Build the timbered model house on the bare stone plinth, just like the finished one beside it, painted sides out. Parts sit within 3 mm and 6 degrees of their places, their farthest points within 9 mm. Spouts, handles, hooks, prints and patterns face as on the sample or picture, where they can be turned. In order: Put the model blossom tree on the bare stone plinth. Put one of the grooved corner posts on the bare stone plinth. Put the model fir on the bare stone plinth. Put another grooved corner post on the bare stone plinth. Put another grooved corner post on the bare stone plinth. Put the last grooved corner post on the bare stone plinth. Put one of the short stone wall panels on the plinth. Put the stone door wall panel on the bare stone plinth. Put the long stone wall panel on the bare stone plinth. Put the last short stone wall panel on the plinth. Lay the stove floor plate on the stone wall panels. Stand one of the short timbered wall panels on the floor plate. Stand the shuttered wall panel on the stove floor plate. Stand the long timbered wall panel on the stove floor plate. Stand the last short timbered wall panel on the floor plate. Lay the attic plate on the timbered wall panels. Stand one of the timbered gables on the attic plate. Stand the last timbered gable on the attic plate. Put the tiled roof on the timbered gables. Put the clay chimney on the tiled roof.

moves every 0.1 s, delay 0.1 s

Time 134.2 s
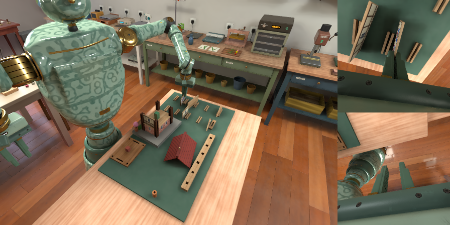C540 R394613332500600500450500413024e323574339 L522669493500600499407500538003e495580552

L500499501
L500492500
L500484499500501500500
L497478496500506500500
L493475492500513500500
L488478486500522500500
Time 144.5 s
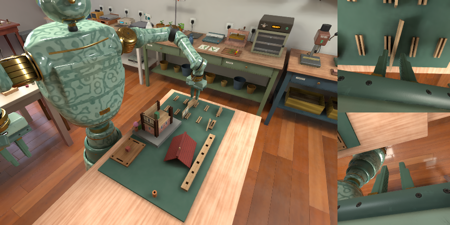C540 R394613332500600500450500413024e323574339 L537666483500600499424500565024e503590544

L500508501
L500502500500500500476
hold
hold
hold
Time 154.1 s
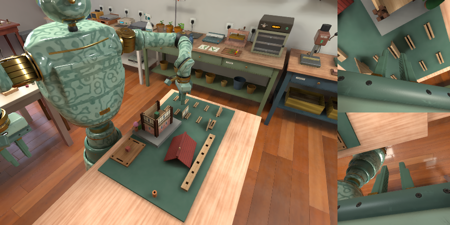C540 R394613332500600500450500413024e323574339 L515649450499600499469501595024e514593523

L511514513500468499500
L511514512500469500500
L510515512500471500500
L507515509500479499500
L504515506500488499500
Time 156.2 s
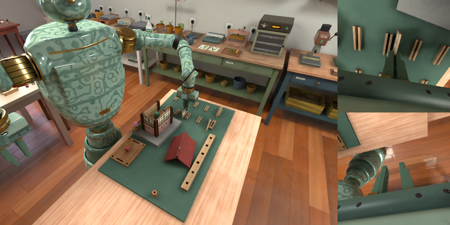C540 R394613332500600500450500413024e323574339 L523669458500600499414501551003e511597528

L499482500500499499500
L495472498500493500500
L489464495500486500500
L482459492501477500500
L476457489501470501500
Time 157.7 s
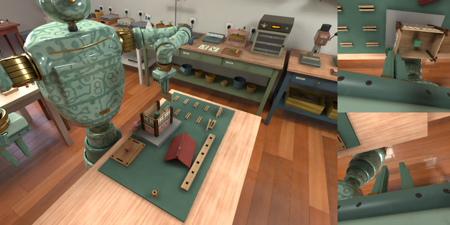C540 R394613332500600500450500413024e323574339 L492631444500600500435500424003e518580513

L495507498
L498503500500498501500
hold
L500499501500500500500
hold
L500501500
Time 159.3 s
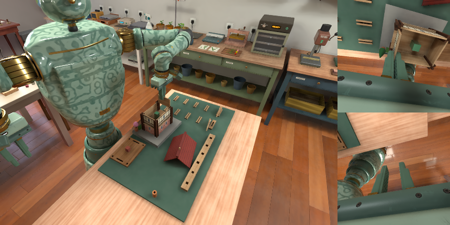C540 R394613332500600500450500413024e323574339 L490639443500600500442500418003e518583510

hold
L499500500
hold
L500501500
L500506501
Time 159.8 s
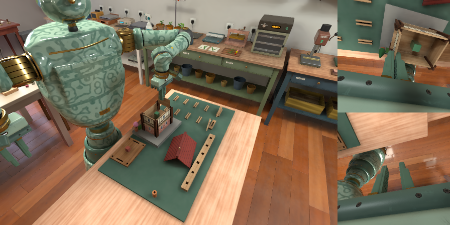C540 R394613332500600500450500413024e323574339 L490639443500600500442500418003e518584510

L500513501
L500518500
L500519500
L499514500
L499509501
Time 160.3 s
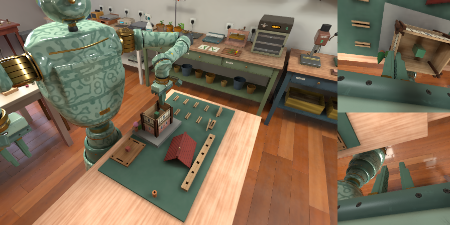C540 R394613332500600500450500413024e323574339 L490647443500600500442500418003e518588510

L500507501
L500506500
hold
L500501500500500500521
hold
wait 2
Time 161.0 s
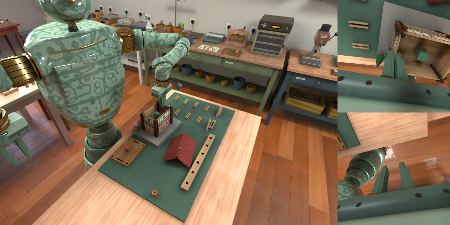C540 R394613332500600500450500413024e323574339 L490650443500600500442500418003e518590510

hold
hold
L500498500
L499490500
L498481499
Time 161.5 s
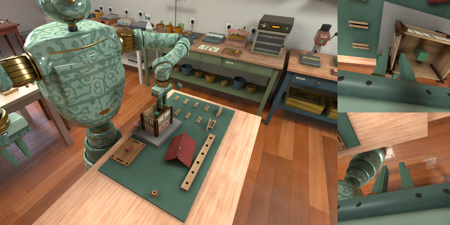C540 R394613332500600500450500413024e323574339 L490650443500600500442500418024e518590510

L493477491
L486477481500499500514
L478486470500498500500
L472496462500498500500
L470501459500497500500
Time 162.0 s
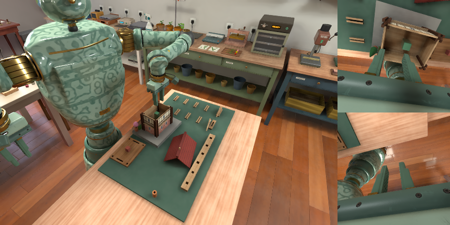C540 R394613332500600500450500413024e323574339 L484640436500600500444500417038e519583499

L469502459
L469504459499498500500
L470507460499497500500
L471514462
L472520463499498501500
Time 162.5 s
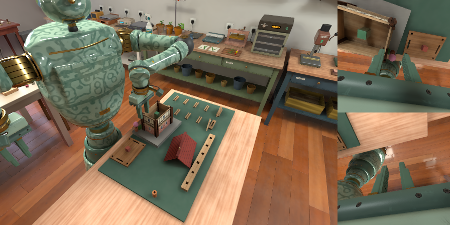C540 R394613332500600500450500413024e323574339 L469642415500600500447501415038e514582467

L474527466499498501500
L477533469499498500500e478528468
L480536474
L484535478499499500500
L489528485499499500500
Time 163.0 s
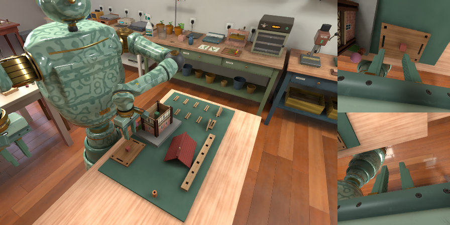C540 R394613332500600500450500413024e323574339 L455656396500600501451501413038e503593447

L494521493
L498511498
hold
L500500500
hold
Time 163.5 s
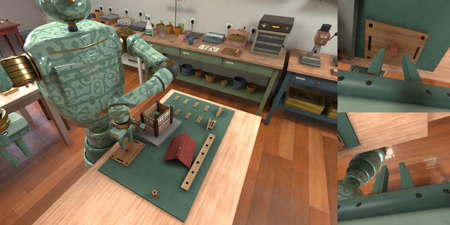C540 R394613332500600500450500413024e323574339 L451667390500600500451500413038e498599444

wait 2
L500508501
L500516501
L500519500
L500516500
L500510501
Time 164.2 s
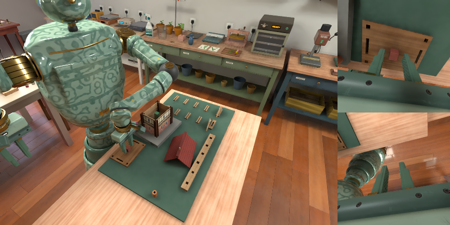C540 R394613332500600500450500413024e323574339 L451673390500600500451500413038e497603444

hold
hold
L500499500500500500462
hold
hold
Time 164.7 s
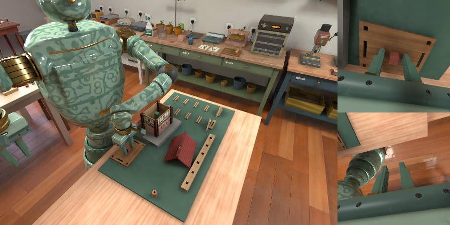C540 R394613332500600500450500413024e323574339 L451675390500600500451500413036e497605444

hold
L499498501
L499492501
L500483500
L501472500
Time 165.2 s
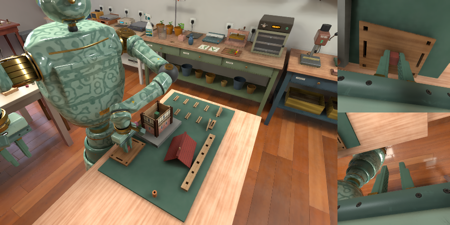C540 R394613332500600500450500413024e323574339 L451673391500600500451500413018e497604444

L500464500e505478499
L500456500e505473499
L501450502
L506451508
L513455516500501500500
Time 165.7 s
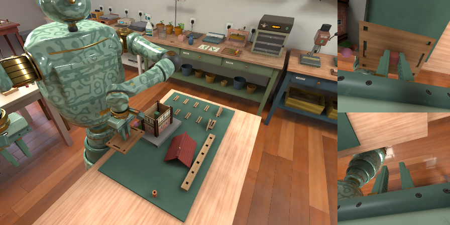C540 R394613332500600500450500413024e323574339 L452650391500600500451500413018e500590444

L522465526500502500500
L529474534501503500500e525485538
L532482538501503500500
L533488540501503500500
L533493541501503500500
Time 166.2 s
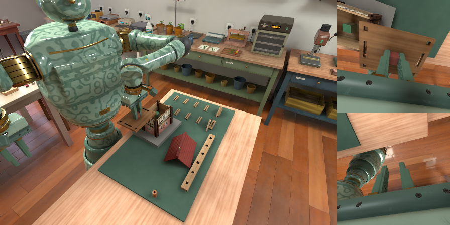C540 R394613332500600500450500413024e323574339 L463635405500600499448499415018e511578460

L533498540501503500500
L532503538501503500500e513511550
L528508534501503500500e509513546
L520512524
L511512514
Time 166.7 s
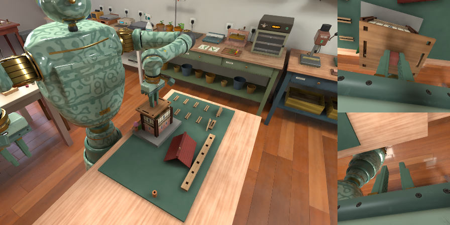C540 R394613332500600500450500413024e323574339 L482636427500600499443499418018e519580488

L504508506500501499500
L501503502
L500500501500500500500
hold
L500500500
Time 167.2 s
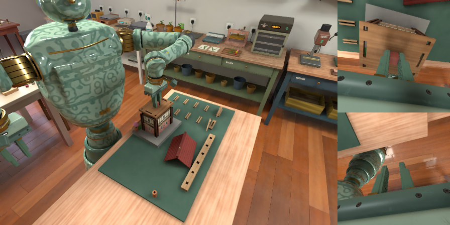C540 R394613332500600500450500413024e323574339 L483639430500600500442500418018e519583493

L500502500
L500504500
L499504500
L499504500
L500504500
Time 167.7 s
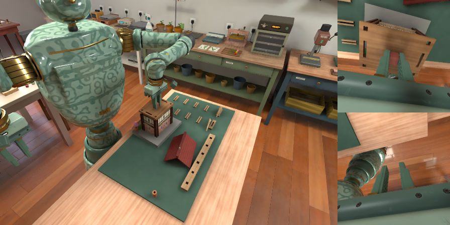C540 R394613332500600500450500413024e323574339 L483641429500600500442500418018e519584492

L500504500
L500504501
L500504501
L500504500
L500505500
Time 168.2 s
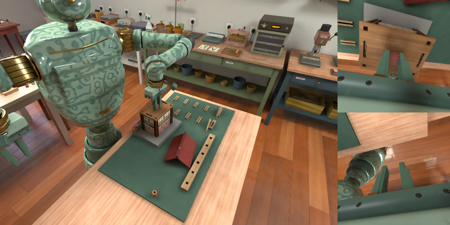C540 R394613332500600500450500413024e323574339 L484643430500600500442500418018e519585492

hold
hold
hold
L500500501500500500520
hold
L499500500
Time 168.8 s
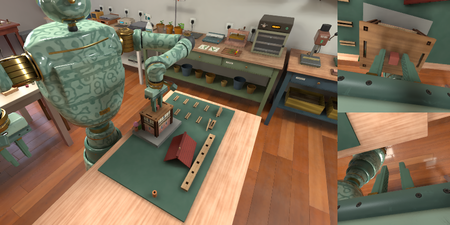C540 R394613332500600500450500413024e323574339 L484644429500600500442500418034e519586493

hold
L499498500
L500490500
L502482501500501500500
L512479502500507500500
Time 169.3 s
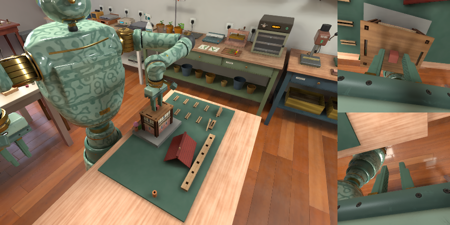C540 R394613332500600500450500413024e323574339 L483642429500600500442500418038e519585492

L525481502500514500488
L537493503500520500500
L546505504500526500500
L549511505500528500500
L549512505500528500500
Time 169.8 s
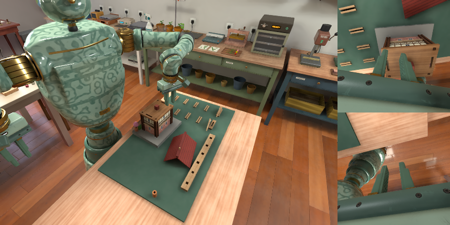C540 R394613332500600500450500413024e323574339 L502637431499600500417499444026e519584500

L549513505500528499500
L548514504500528499500
L549515504500528499500e498518501
L549517504500527499500
L546520504500526499500
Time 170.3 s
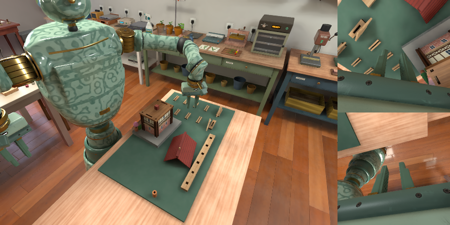C540 R394613332500600500450500413024e323574339 L529645433499600500400499494026e518593505

L544523504500526499500
L541525503500524499500
L536526503499520499500
L524523502499514499500
L513518501500508498500
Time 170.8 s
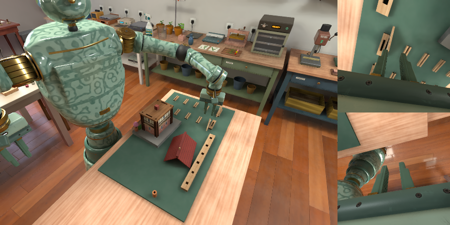C540 R394613332500600500450500413024e323574339 L551657436499600500407499536026e517602500

L505510500
hold
hold
hold
L499505499
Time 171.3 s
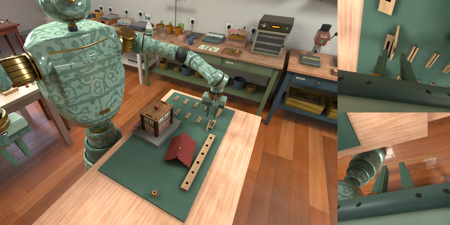C540 R394613332500600500450500413024e323574339 L553661436500600500408500540026e517604499

L499511499
L499514500
L500515500
L500514500
L499512500
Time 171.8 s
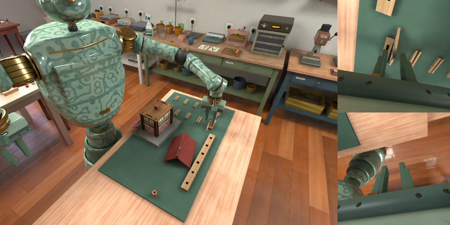C540 R394613332500600500450500413024e323574339 L553668435500600500408500540026e516607498

L500507501
L500502501499501500474
hold
L499499500500500500500
hold
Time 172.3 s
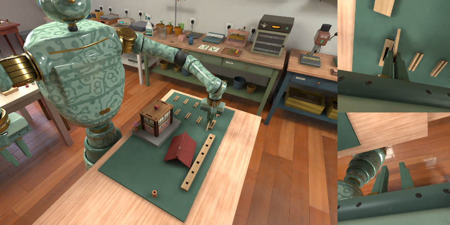C540 R394613332500600500450500413024e323574339 L553671435500600499409501541005e516609498

L500498500
L500491500
L499482500500501500500
L492474499500505500500
L483469497501510500500
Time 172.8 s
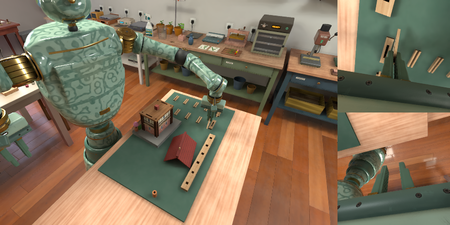C540 R394613332500600500450500413024e323574339 L552665435501600500409501542004e516607498

L472466494501518500500
L463466491501525500500
L457467490501528500500
L455469489501529500500
L455470489501530500500
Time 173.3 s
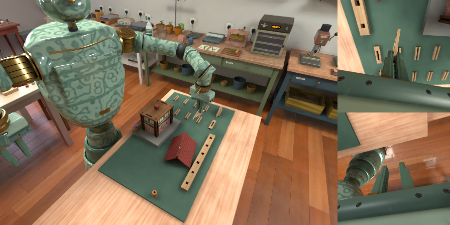C540 R394613332500600500450500413024e323574339 L534647431503600500434501575004e518600501

L455471489501530500500
L454472489501531500500
L453473488501531500500
L452476488501531499500
L451480488500532499500
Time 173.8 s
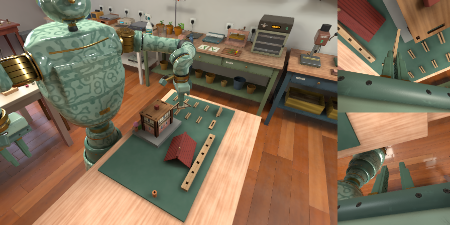C540 R394613332500600500450500413024e323574339 L509632425505600500485501599004e519593496

L450488487500533500500
L450496487500533500500
L452504488500532499500
L457511490500528499500e492517470
L470514493499519500500
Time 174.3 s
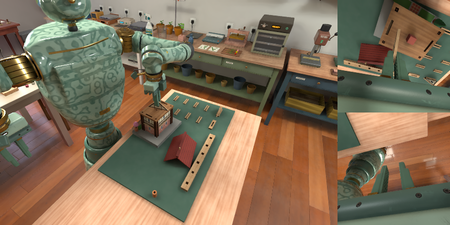C540 R394613332500600500450500413024e323574339 L483630418507600497545499589004e518592480

L483513496499511500500
L492508499500505500500
hold
hold
hold
L500500501
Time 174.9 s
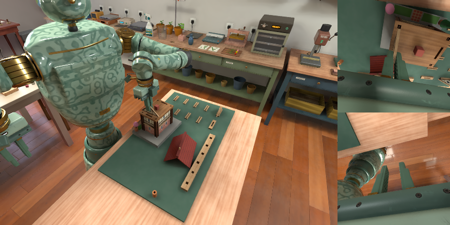C540 R394613332500600500450500413024e323574339 L476634416507600496558500582004e515598474

L498502502
L497503502500501500500
L497503502
L497503503
L497503503
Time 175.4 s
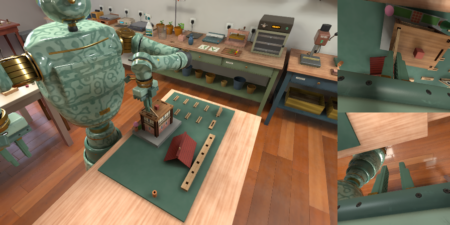C540 R394613332500600500450500413024e323574339 L475636417507600496558500581004e515599474

L498503502
L498504501
L499503501
L498501501
L499500501501500502500
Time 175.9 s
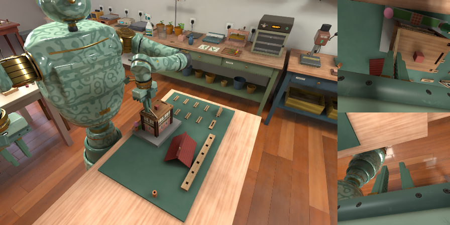C540 R394613332500600500450500413024e323574339 L474637418506600496558500581004e515601474

L500500501503500505500
L501502500503500505500
L501503499
L500504500
L500505501
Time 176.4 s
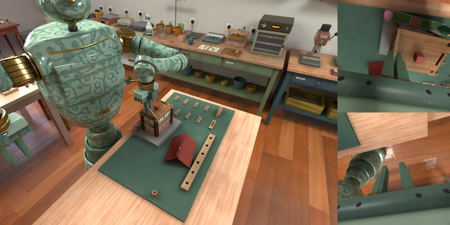C540 R394613332500600500450500413024e323574339 L474638418501600499558500581004e515602475

L500504501
L500502500
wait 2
L500504500
L500505500
L500507501
L500509501
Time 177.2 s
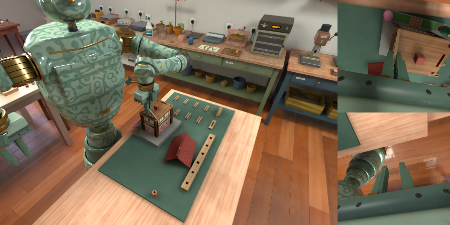C540 R394613332500600500450500413024e323574339 L474639418501600499558500581004e515603475

hold
hold
L500506500
L500503500501500500521
L500502501
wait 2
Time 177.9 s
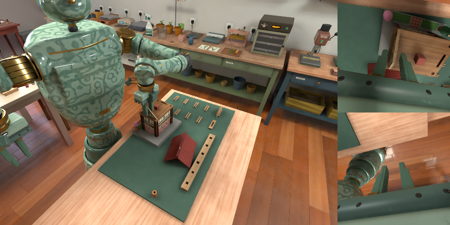C540 R394614332500600500450500413024e323574339 L474640418501600500558499581025e515603475

L500497500
L500490500
L501481501
L510475505500495500500
L521475510500489500500e508480518
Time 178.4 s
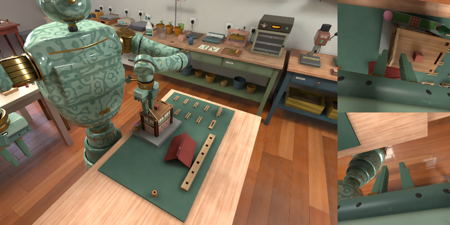C540 R394613332500600500450500413024e323574339 L474637418501600500558500581025e515599475

L534488516500484500500e508491531
L543503519500479500500e506501539
L546510521500477500500e504506542
L547513522500477500500e501508540
L546514521500478500500
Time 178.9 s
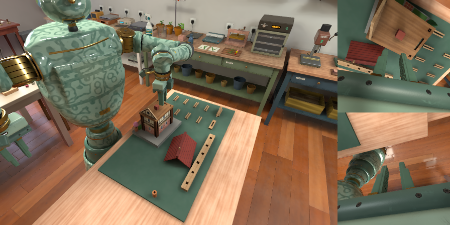C540 R394613332500600500450500413024e323574339 L494632426500600500529500596025e519595492

L545515521501478500500
L546515522501477499500
L546514521500477499500
L546514521500477499500
L545515521500478500500
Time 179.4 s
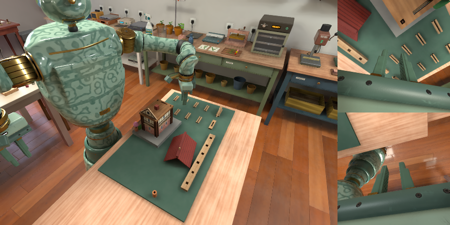C540 R394613332500600500450500413024e323574339 L516639437500600500490500600025e517598509

L545514521500478500500
L546514521500477499500
L546515521500477499500
L546515520500478499500
L546515520500478499500
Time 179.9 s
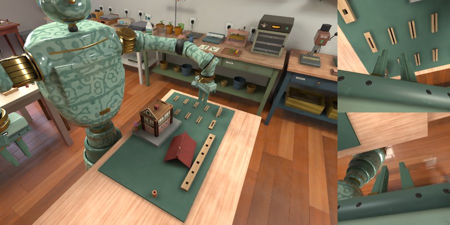C540 R394613332500600500450500413024e323574339 L542647448499600500449500586025e515599516

L545515520500478499500
L542515519500479499500
L538516516500481499500
L527516511500486499500
L515514506500492499500
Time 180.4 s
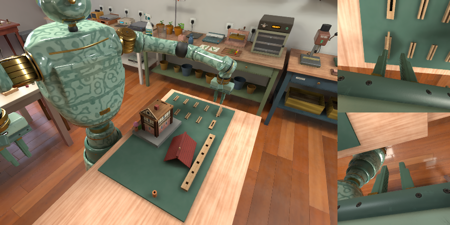C540 R394613332500600500450500413024e323574339 L568657461499600500417499555025e516602511

L506508501
L502503499
L500500499
hold
hold
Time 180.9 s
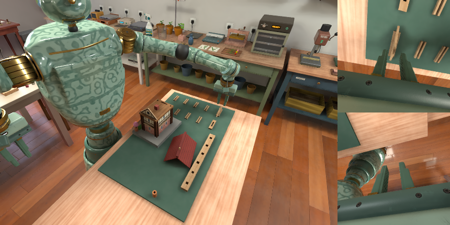C540 R394613332500600500450500413024e323574339 L573661462500600500413500549025e516603508

hold
L499506500
L499512500
L499515499
L500514500
L500513501
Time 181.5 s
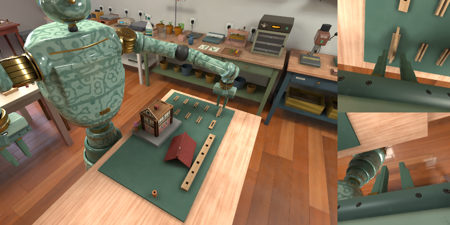C540 R394613332500600500450500413024e323574339 L573664462500600500413500549025e516605507

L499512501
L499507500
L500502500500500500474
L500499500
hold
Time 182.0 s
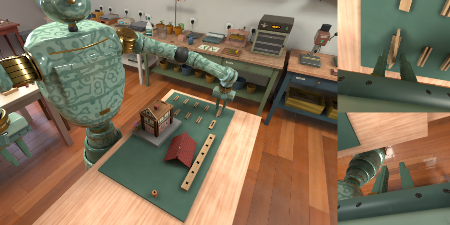C540 R394613332500600500450500413024e323574339 L573670462500600500413500549025e515607506

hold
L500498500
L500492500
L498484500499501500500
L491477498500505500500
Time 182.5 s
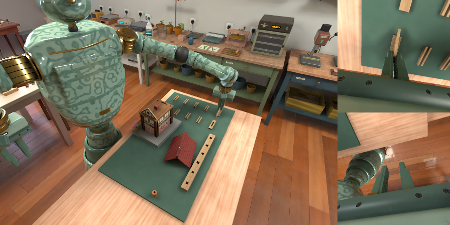C540 R394613332500600500450500413024e323574339 L573669462500600500413500549004e516607507

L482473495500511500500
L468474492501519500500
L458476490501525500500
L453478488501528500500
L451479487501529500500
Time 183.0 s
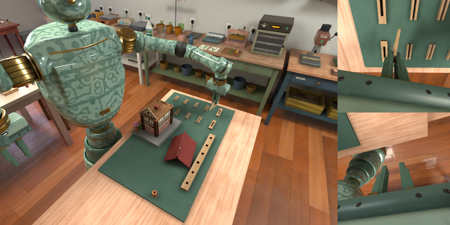C540 R394613332500600500450500413024e323574339 L560656459502600500429501571005e515602516

L451480487501530500500
L453480488501529500500
L452479488500529500500
L452479487500529500500
L452479487500529500500
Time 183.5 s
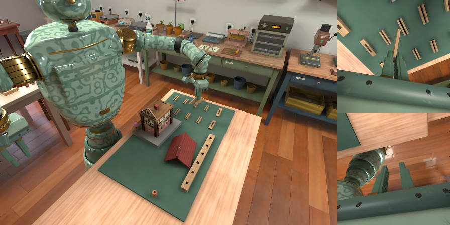C540 R394613332500600500450500413024e323574339 L534644452504600500477501597004e514598522

L452480487500529500500
L452480486500529499500
L452481486500529499500
L452485486500529500500
L456491488500527500500
